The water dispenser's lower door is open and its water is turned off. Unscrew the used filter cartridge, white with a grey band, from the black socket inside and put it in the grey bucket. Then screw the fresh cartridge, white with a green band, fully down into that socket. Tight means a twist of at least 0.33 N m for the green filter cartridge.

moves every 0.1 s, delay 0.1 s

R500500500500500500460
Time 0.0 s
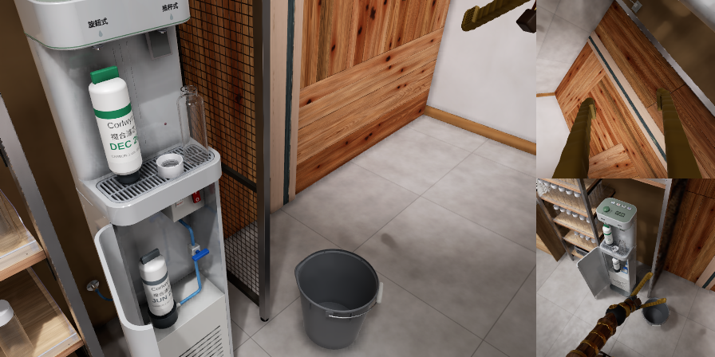C536 R580557467462543582411459481140

R497503498499500500460
R491509496499499499460
R481519492496498500500
R471530487492498501500
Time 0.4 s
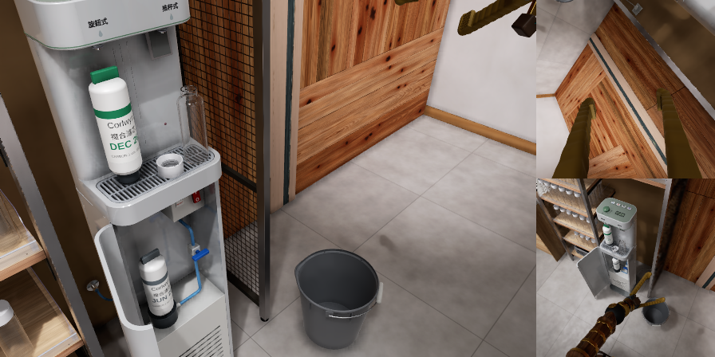C536 R578560465462545581411459481140

R464537483487499504500
R460540482482501509500
R461539482478504512500
R464537483476506514460
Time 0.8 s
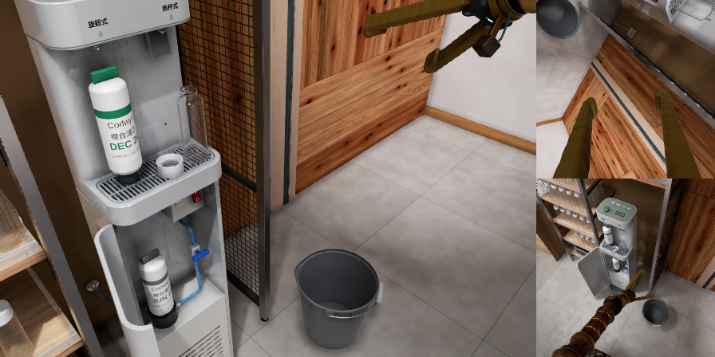C536 R562577458459558571415448493130

R466533484476508516460
R468532484476509517462
R469532485476509517500
R470532486476510516500
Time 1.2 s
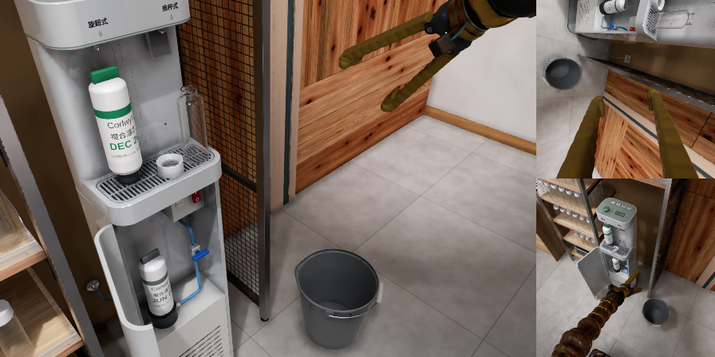C536 R547592450453570554430433525100

R471529487478510515500
R473527488481509514500
R474526488482509514500
R472528487482511515500
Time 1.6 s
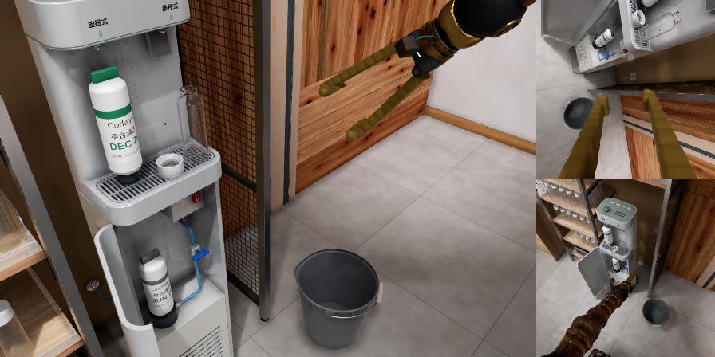C536 R535604444446574539451434556080

R469532486480513516500
R464536484478515517500
R464536484480516517500
R464535484481516517500
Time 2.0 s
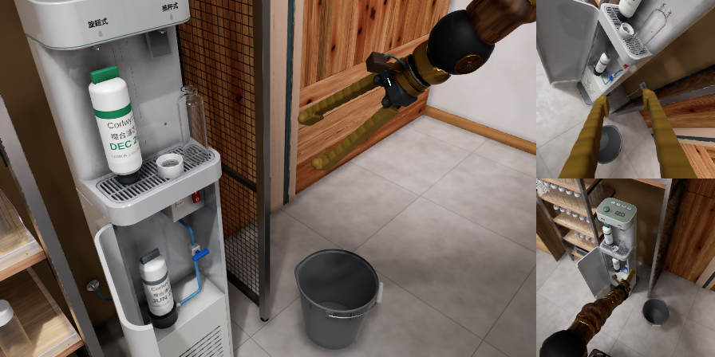C536 R520619437437571530479447582080

R463537483482517516500
R461539482483518516500
R460540482485519516500
R460540482487520515500
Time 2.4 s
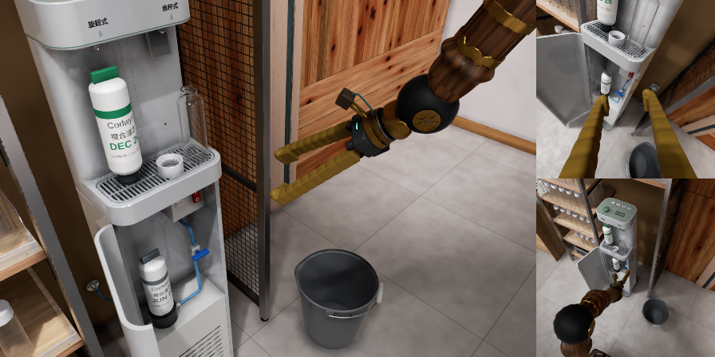C536 R504635430429564531514471594080

R460540482489520514500
R459540483492520513500
R459540483495520512500
R460541483498518510500
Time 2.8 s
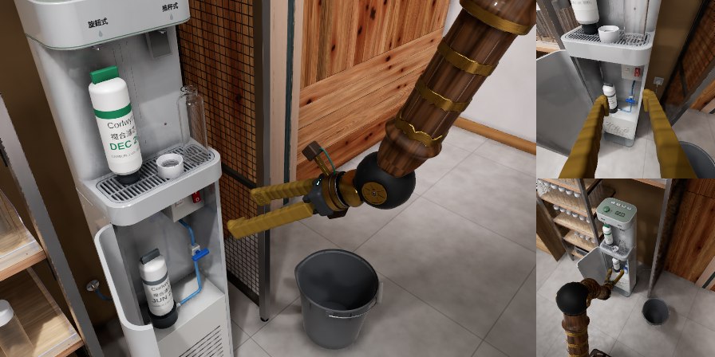C536 R486653422430556544547491588080

R460541484499515509500
R459540485500511507500
R458540486501508505500
R457541489501504504500
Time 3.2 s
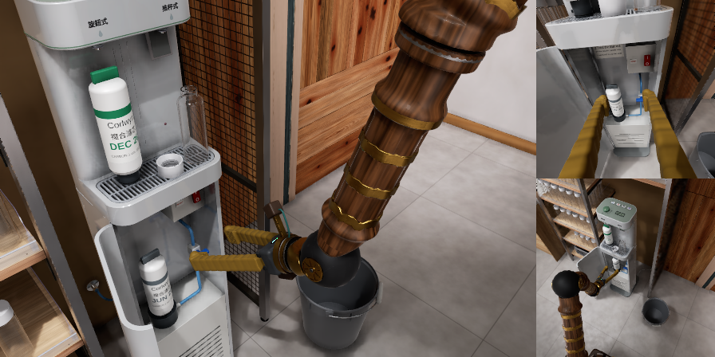C536 R468672415435549558566498576080

R457540492
R461535498
R467529503
R477519505
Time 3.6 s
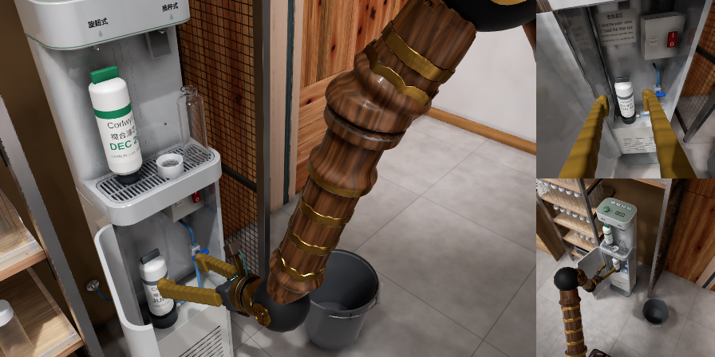C536 R450688413435547560568499573080

R487509505
R495503503
hold
hold
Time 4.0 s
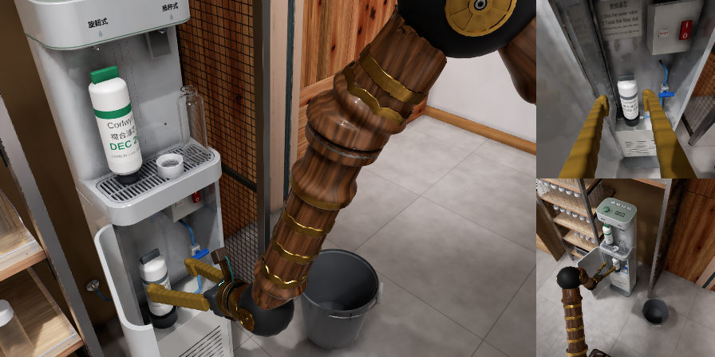C536 R445693414435547560567500574080

hold
hold
R497502504
R493506509
R487512516500501500500
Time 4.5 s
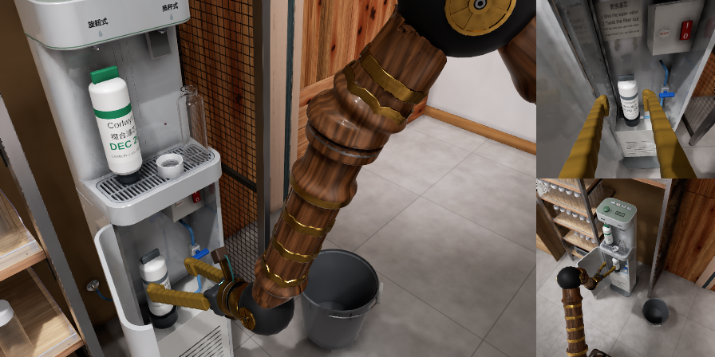C536 R445693415435547559567500574080

R481517523500503500500
R477519527
R476519526500501500500
R479518523
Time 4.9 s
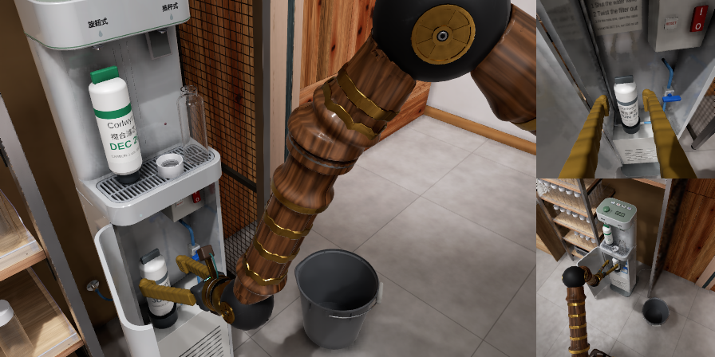C536 R436700424436547561569500572080

R483514519500500501500
R487510514
R491506509
R495503505
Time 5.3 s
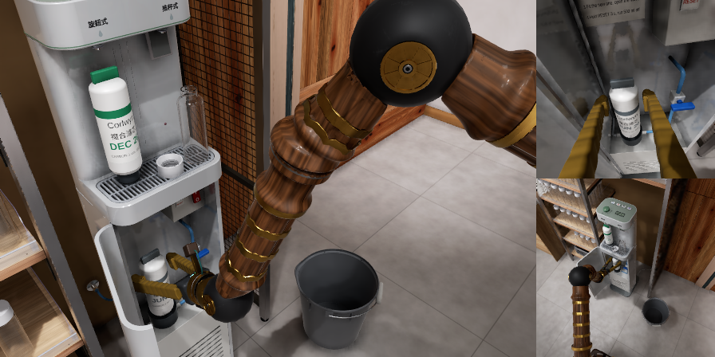C536 R428707432437547562570500572080

R497501503
hold
R500500500
hold
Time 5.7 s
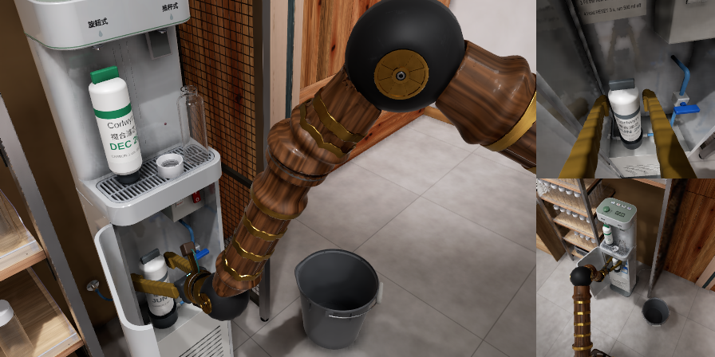C536 R427708434437547561570500572080

hold
R500500500500500500460
R500500500500500500460
R500499500500500500460
hold
R500500500500500500460
R500500500500500500460
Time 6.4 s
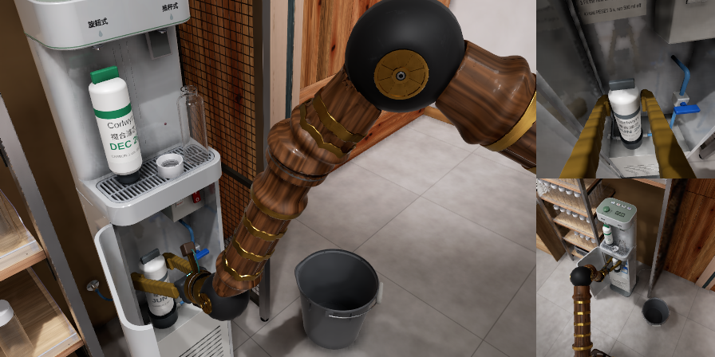C536 R427708434437547561570500572067

R500500500500500500490
R500500500500500500490
R500500500500500500490
hold
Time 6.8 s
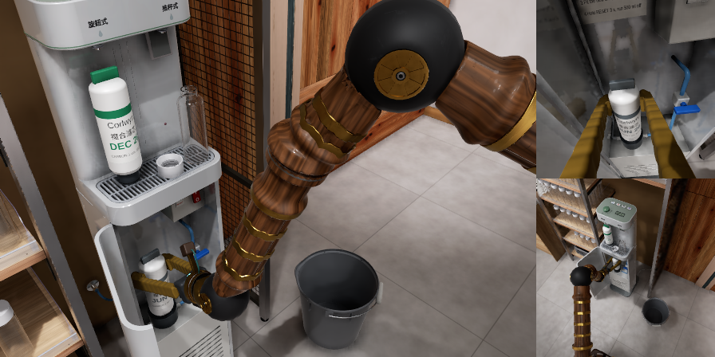C536 R427708434436547561570500572063

R500500500500499500500
R500500500500497500500
R499500500500493500500
R499500500500488500500
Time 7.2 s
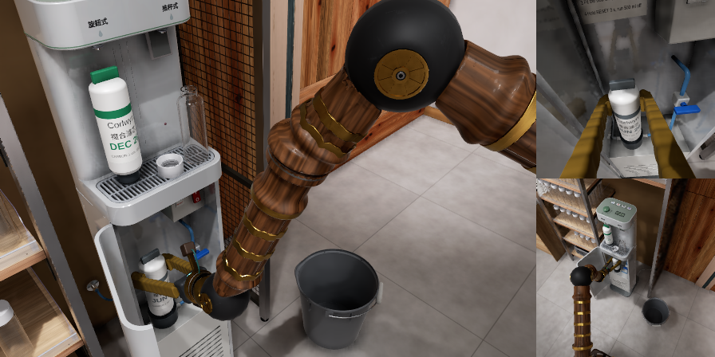C536 R427708434436547561569500573063

R499499499500484500500
R499500499500482499500
R499500499501482499500
R499500499501482499500
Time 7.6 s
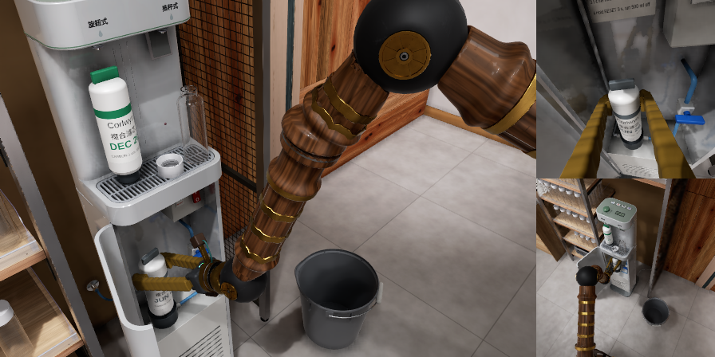C536 R426708433424547545552501585063

R499500499501482499500
R499500499502482499500
R500500499502483499500
R500500499502483499500
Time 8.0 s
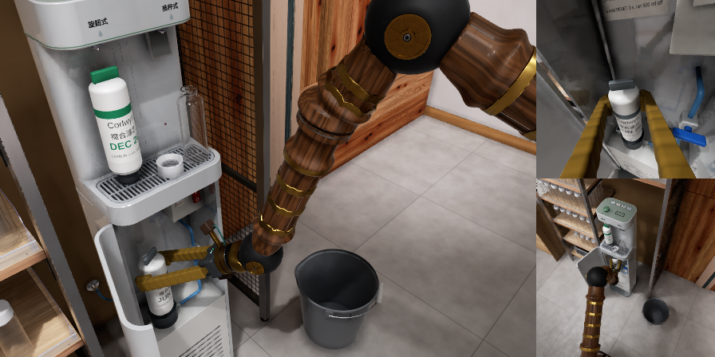C536 R426707433414547523527502596063

R500500500502484499500
R500500500503485500500
R500500500503488500500
R500500500503492500500
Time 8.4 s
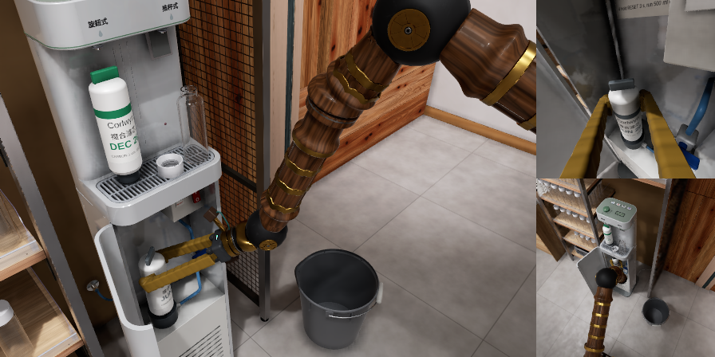C536 R426707432412547500502502600063

R500500501503495500500
hold
hold
R500500501503500500517
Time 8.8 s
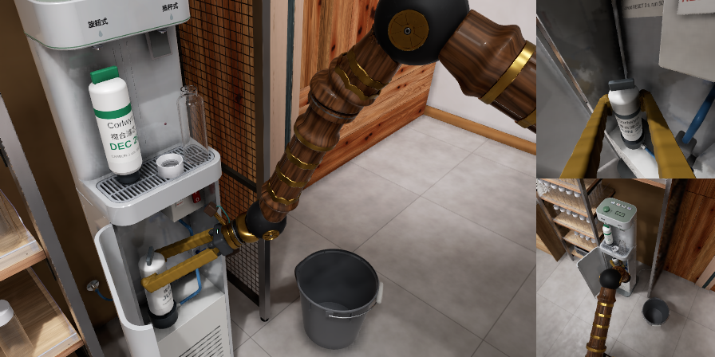C536 R426707432412547493493502600063

hold
hold
hold
hold
hold
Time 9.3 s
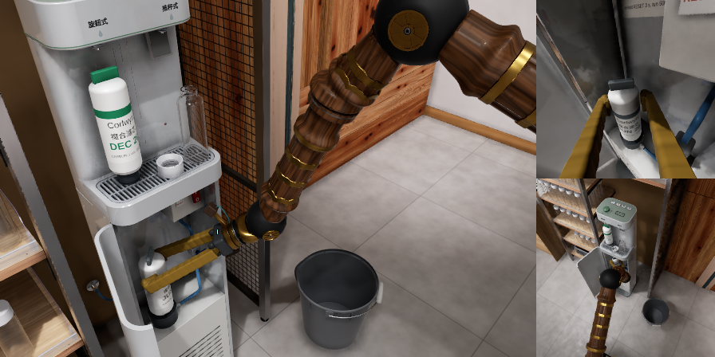C536 R426707432412547493493501600074

hold
hold
R500500500500501500500
R500500500500504500500
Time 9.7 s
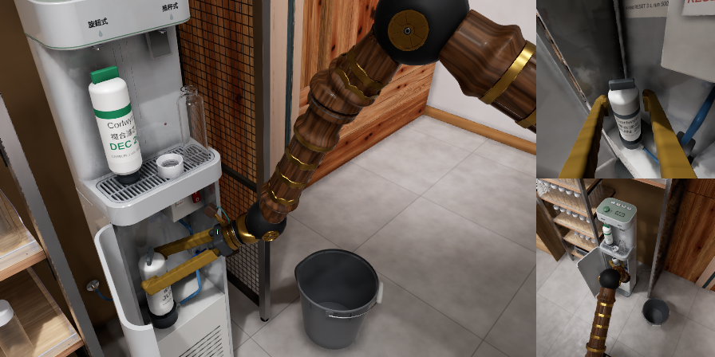C536 R426707432412547494493500600080

R500499501500507500500
R499499501500514500500
R499499501500520500500
R501500501500522500500
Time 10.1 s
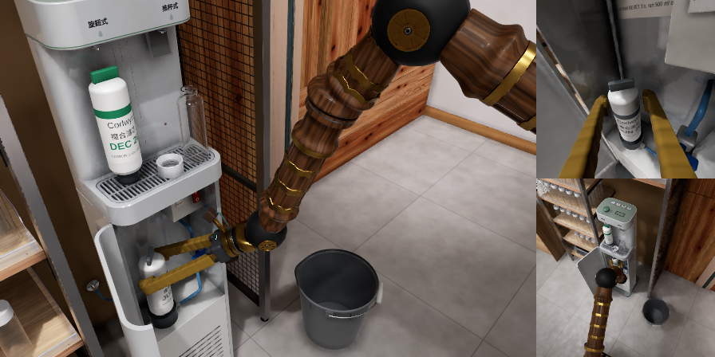C536 R426707432412547507509500600080

R501500502501523500500
R501500502501524500500
R501500502501524500500
R501500502501524499500
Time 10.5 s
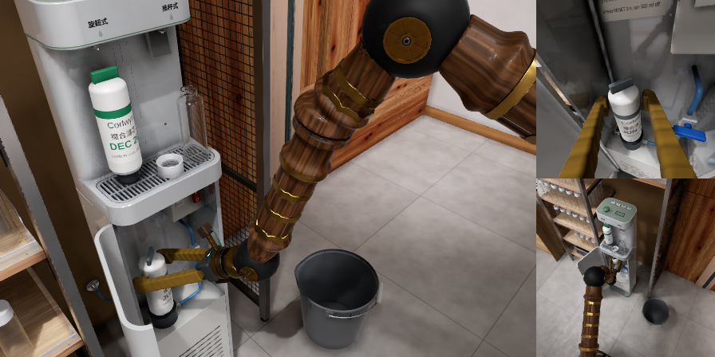C536 R426707434419547536541501591080

R501500501501524499500
R501500500500521500500
R502501500500515500500
R501500500501509499500
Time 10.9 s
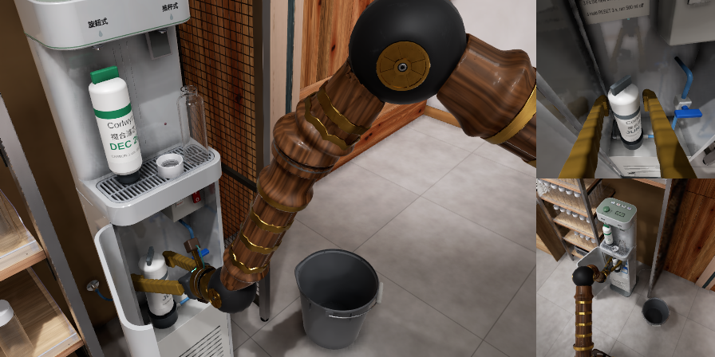C536 R426708434434547558566501575080

hold
R500499500500502500500
hold
hold
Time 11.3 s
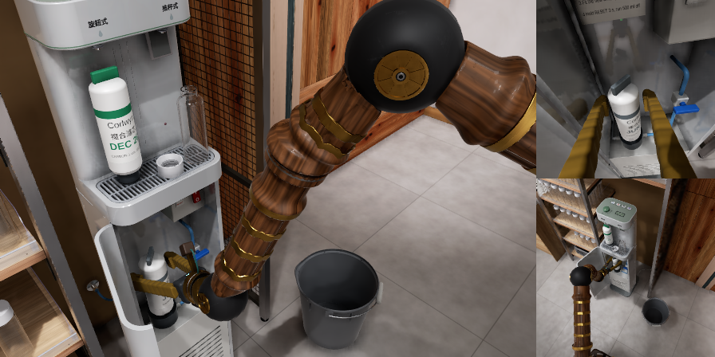C536 R427708434438547562571500571080

hold
R500500499500500500460
R500500500500500500460
R500499500500500500460
hold
R500499500500500500460
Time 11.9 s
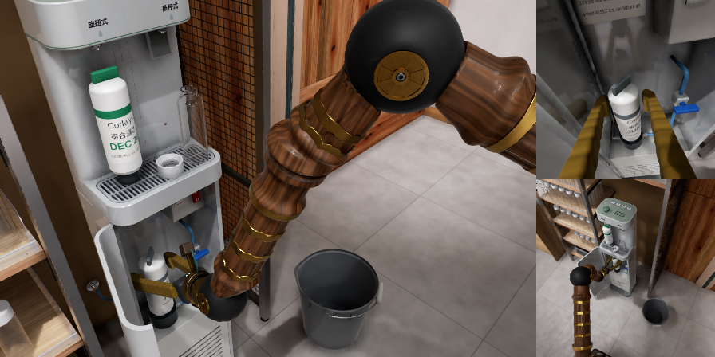C536 R427707434438547562571500571075

R500500500500500500460
R500500500500500500460
R500500500500500500490
R500500500500500500490
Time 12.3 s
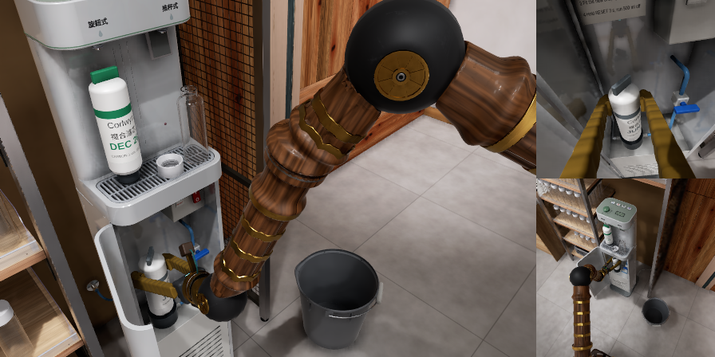C536 R427707434438547562571500571064

R500500500500500500490
hold
R500500500500498500500
R500500500500495500500
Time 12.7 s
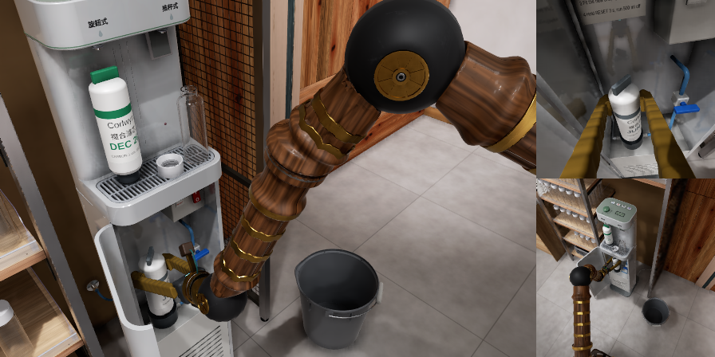C536 R427707434437547562571500571063

R500499500500491500500
R499499500500487500500
R499499500500485500500
R499499500501484500500
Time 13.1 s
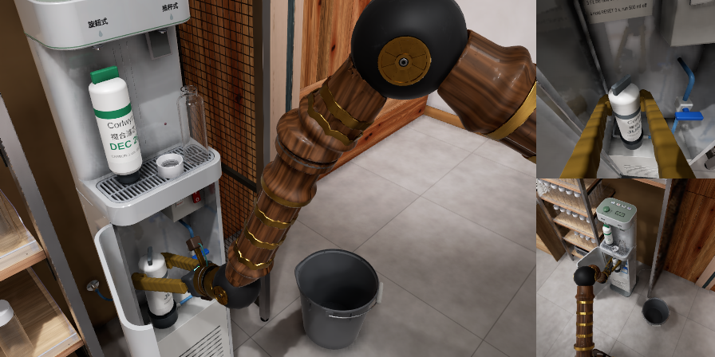C536 R426707434428547551558501581063

R499499500501483499500
R499499500501483499500
R500499500501483499500
R500499500502483499500
